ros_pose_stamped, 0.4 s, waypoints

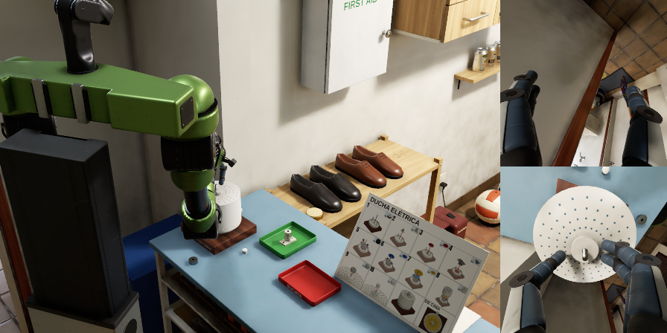R 621 -43 1060, 0 0 -100, -99 11 0, 52, tips 0 -35 146, 12 34 146, -12 33 147. L 532 686 1112, 33 34 -88, -94 6 -33, 126, tips 0 75 145, 12 -74 147, -12 -74 147. Base. Camera -994 -765 2129, 82 30 -49, 34 -94 -2
right_pose: {position: {x: 0.6208, y: -0.0425, z: 1.0601}, orientation: {x: -0.666, y: 0.746, z: 0.000, w: 0.001}}
right_gripper: {position: 0.0517}
right_thumb: {thumb_x: 0.0000, thumb_y: -0.0353, thumb_z: 0.1456}
right_index: {index_x: 0.0115, index_y: 0.0336, index_z: 0.1462}
right_middle: {middle_x: -0.0115, middle_y: 0.0335, middle_z: 0.1466}
left_pose: {position: {x: 0.5317, y: 0.6860, z: 1.1121}, orientation: {x: -0.685, y: 0.686, z: 0.004, w: 0.247}}
left_gripper: {position: 0.1261}
left_thumb: {thumb_x: 0.0000, thumb_y: 0.0752, thumb_z: 0.1454}
left_index: {index_x: 0.0115, index_y: -0.0741, index_z: 0.1465}
left_middle: {middle_x: -0.0115, middle_y: -0.0741, middle_z: 0.1465}
base: {forward: 0.0000, left: 0.0000, turn_left: 0.000}

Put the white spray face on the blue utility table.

right_pose: {position: {x: 0.6208, y: -0.0425, z: 1.0461}, orientation: {x: -0.666, y: 0.746, z: 0.000, w: 0.001}}
right_gripper: {position: 0.0522}
right_thumb: {thumb_x: 0.0000, thumb_y: -0.0350, thumb_z: 0.1456}
right_index: {index_x: 0.0115, index_y: 0.0339, index_z: 0.1462}
right_middle: {middle_x: -0.0115, middle_y: 0.0337, middle_z: 0.1467}
left_pose: {position: {x: 0.5322, y: 0.6863, z: 1.1115}, orientation: {x: -0.685, y: 0.686, z: 0.004, w: 0.248}}
base: {forward: -0.0001, left: 0.0007, turn_left: 0.000}
